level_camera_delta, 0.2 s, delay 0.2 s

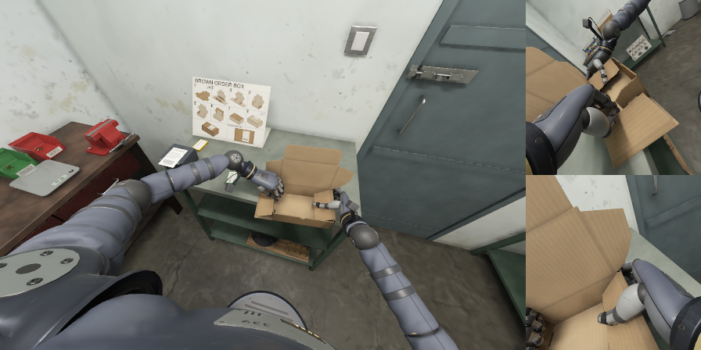R 235 588 385, -63 50 60, 68 -2 73, 81, tips 15 -2 124, 21 94 125, 4 94 125, -12 95 121, -28 96 107. L 42 597 385, 28 96 -4, -91 28 29, 0, tips 18 -52 114, 22 -61 127, 4 -60 127, -13 -60 121, -26 -65 109. Base. Head 15 50. Camera 1473, 0 77 64, 100 0 0

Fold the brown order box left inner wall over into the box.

R497503513501510501498t497502500i500500500m500500500r500499500l500500500 L496502529500510501500t501488495i497530487m501514493r501504499l499501500 B500500500
